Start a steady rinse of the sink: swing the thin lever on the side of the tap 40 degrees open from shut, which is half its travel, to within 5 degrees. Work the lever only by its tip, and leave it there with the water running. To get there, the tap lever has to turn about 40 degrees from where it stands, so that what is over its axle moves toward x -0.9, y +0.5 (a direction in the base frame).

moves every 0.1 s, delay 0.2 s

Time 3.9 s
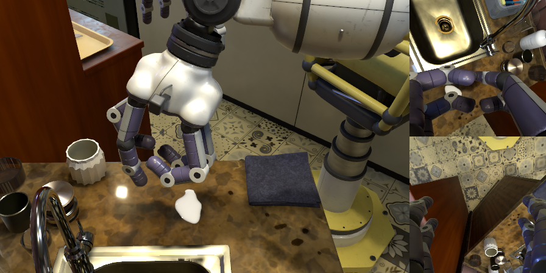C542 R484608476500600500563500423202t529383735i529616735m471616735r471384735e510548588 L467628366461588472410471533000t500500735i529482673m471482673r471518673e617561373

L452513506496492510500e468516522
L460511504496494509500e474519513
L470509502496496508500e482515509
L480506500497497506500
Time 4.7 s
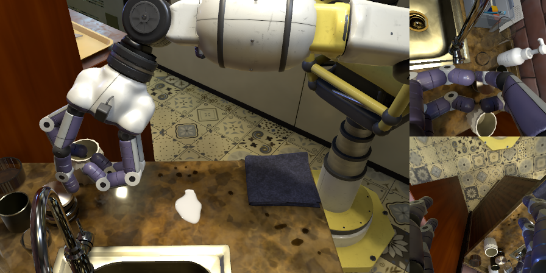C542 R484608476500600500563500423202t529383735i529616735m471616735r471384735e510548588 L436636369453578459412456518000t500500735i529482673m471482673r471518673e593574389

hold
hold
hold
hold
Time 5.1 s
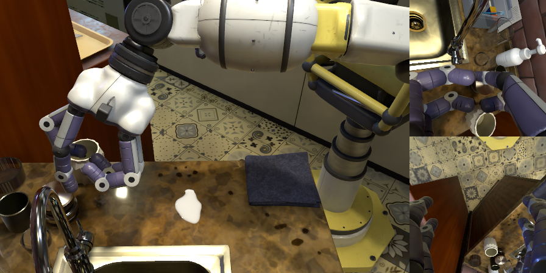C542 R484608476500600500563500423202t529383735i529616735m471616735r471384735e510548588 L436636369451577459413455519000t500500735i529482673m471482673r471518673e594573389

hold
L499502496
L498506491
L497511486
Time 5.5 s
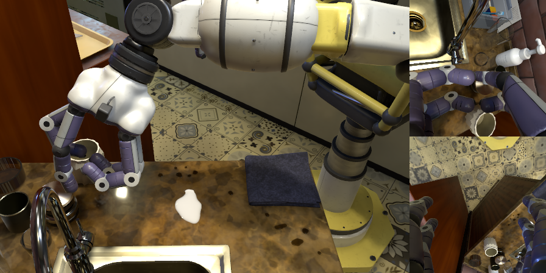C542 R484608476500600500563500423202t529383735i529616735m471616735r471384735e510548588 L436636369451577459413455519000t500500735i529482673m471482673r471518673e594573389

L496515483
L497515483
L499515483
L501513484
